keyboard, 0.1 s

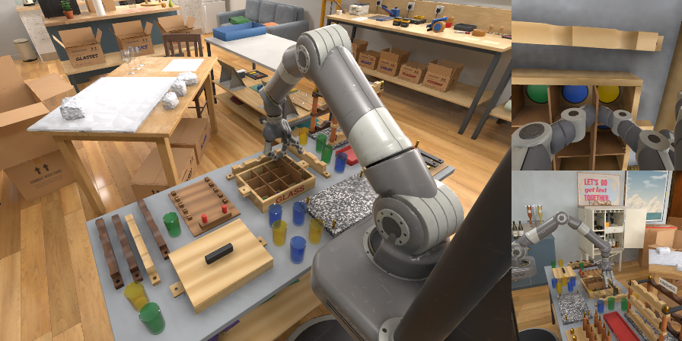R 76 689 976, 10 99 4, 83 -11 54, 0, tips 0 -12 175, 30 105 172, 0 8 177, -30 95 176. Base. Camera 784, -2 62 79, 100 3 0

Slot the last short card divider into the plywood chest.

> f4 s1
